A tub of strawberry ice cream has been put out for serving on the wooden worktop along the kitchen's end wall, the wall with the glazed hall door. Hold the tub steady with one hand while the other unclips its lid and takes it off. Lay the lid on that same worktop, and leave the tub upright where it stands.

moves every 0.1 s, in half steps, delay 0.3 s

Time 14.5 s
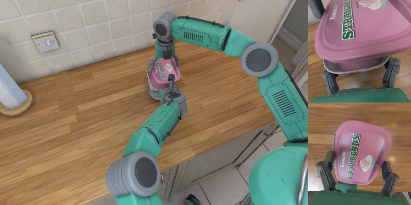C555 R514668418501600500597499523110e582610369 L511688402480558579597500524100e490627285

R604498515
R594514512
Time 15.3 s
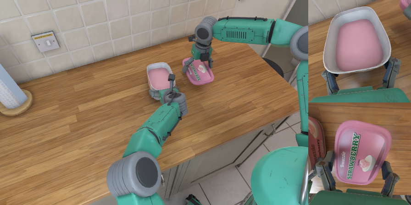C555 R552680425500600500597500523110e618602375 L511688402480558579597500524100e489627285

R501528496
R499516494
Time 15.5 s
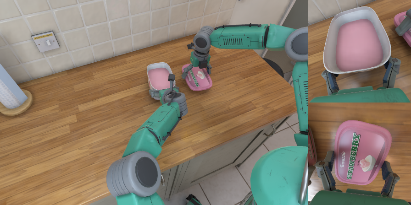C555 R552691425501600500597499523110e617607378 L511688402480558579597500524100e489627285

R500504497502500501500
hold
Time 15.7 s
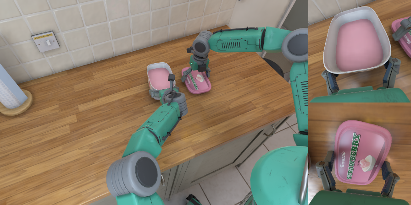C555 R552694425501600500597499523110e616607379 L511688402480558579597500524100e489627285

hold
hold
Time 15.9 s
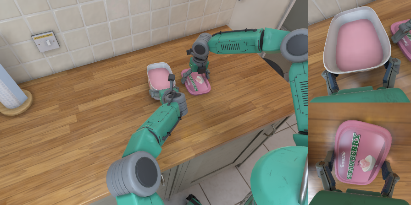C555 R552696425501600500597499523110e616608379 L511688402480558579597500524100e489627285

R500496497500500500510 L498496496500500500512
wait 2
L501496496
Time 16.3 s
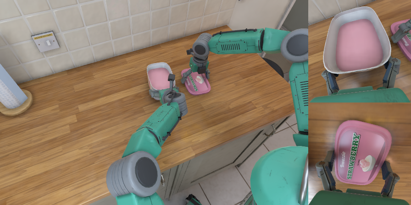C555 R552696425500600500597500523110e616608379 L511688402480558579597500524100e489627285

hold
R501496496
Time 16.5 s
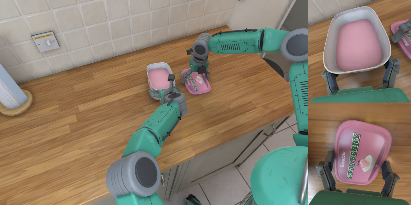C555 R552696425500600500597500523110e616608379 L511688402480558579597500524109e489627285

R501484496 L504494483
R500462497 L507490459e482486488
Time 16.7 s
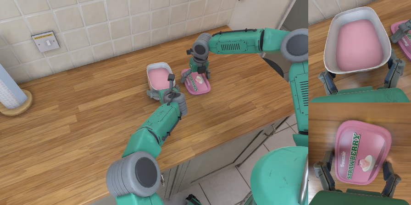C555 R552696425500600500597500523116e616608379 L511688402480558579597500524116e489627285

R499438494 L514480436e472472477
R499420494 L520468418
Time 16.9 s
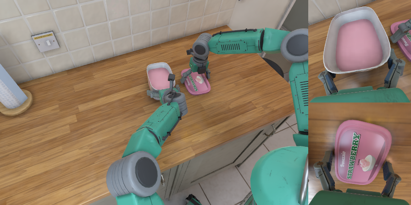C555 R552696425500600500597500523116e616608379 L511688402480558579597500524116e489627285

R500410497 L520452416
R500408497e502484488 L519436423
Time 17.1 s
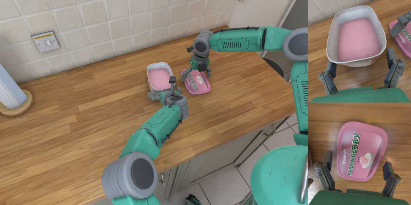C555 R552691425500600500597500523116e617607379 L512687396480558579597500524116e487624283

R500420497e499488492 L515436437500500500500
R501438498e495492493 L512446453
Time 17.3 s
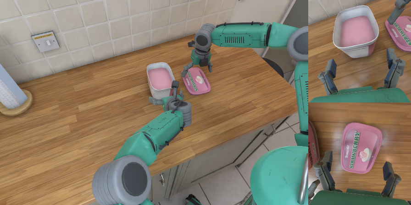C555 R552682425500600500597500523116e618604377 L514683387480557579597500524116e484619279

R500462497e494498498 L507466472
R500484497 L503484487
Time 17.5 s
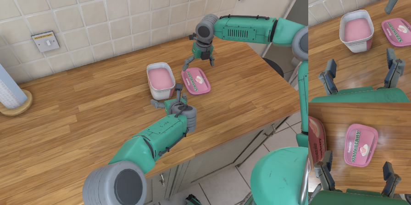C555 R551672425500600500597500523116e618601375 L516675380480557580597500524116e482611274

hold
hold
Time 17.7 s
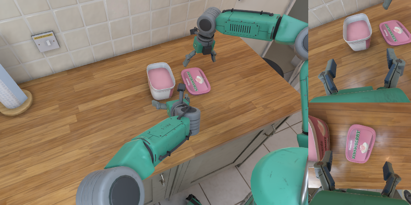C555 R552667425500600500597500523116e619599373 L517671375480557580597500524116e481606270

hold
hold
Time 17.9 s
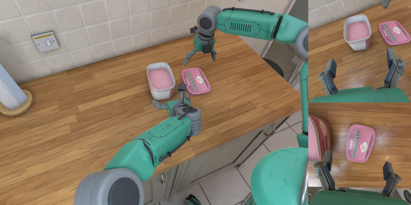C555 R552666425500600500597500523116e619599373 L517670375480557580597500524116e481605269

hold
hold
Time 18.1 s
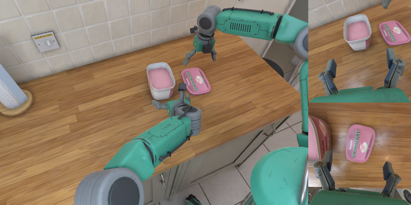C555 R552666425500600500597500523116e619599373 L517670375480557580597500524116e481605269

hold
hold
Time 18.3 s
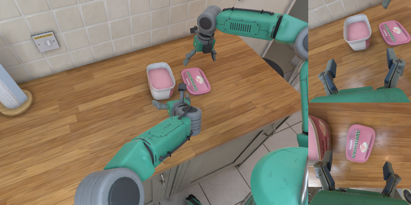C555 R552666425500600500597500523116e619599373 L517670375480557580597500524116e481605269

hold
hold
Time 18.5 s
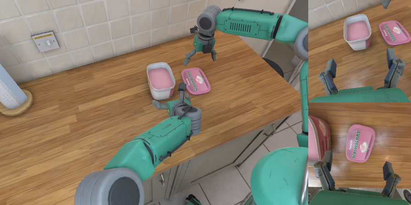C555 R552666425500600500597500523116e619599373 L517670375480557579597500524116e481605269

hold
hold
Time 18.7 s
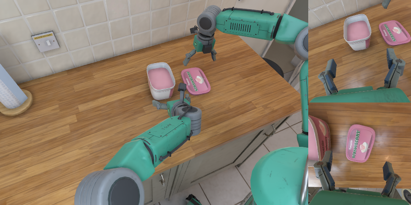C555 R552666425500600500597500523116e619599373 L517670375480557579597500524116e481605269

done
